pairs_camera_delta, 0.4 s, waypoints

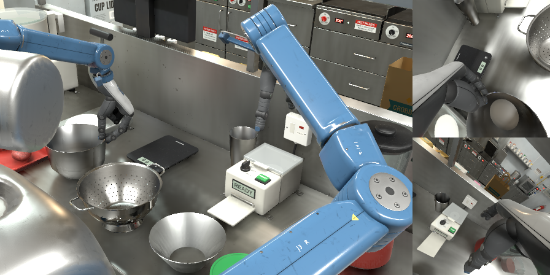R 184 -60 1223, -2 88 48, 66 -34 67, 136, tips 21 -16 175, 33 148 177, 9 149 178, -14 57 94, -30 55 84. L -339 -6 1627, -45 84 30, -84 -27 -48, 0, tips 21 -57 176, 32 -77 178, 7 -76 177, -14 -59 81, -31 -59 73. Camera 906, 2 -88 -48

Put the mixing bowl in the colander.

R: position x=+0 y=+0 z=+0 rotation rx=+0.1 ry=+0.0 rz=+0.0 thumb thumb_x=+0 thumb_y=+0 thumb_z=+0 index index_x=+0 index_y=+1 index_z=+0 middle middle_x=+0 middle_y=+0 middle_z=+0 ring ring_x=+0 ring_y=+0 ring_z=+0 little little_x=+0 little_y=+0 little_z=+0 | L: position x=+1 y=-10 z=-5 rotation rx=-0.1 ry=-0.2 rz=+0.4 thumb thumb_x=+5 thumb_y=-35 thumb_z=-15 index index_x=-3 index_y=+18 index_z=-8 middle middle_x=+0 middle_y=+15 middle_z=-8 ring ring_x=-1 ring_y=-2 ring_z=-1 little little_x=+0 little_y=+0 little_z=-1
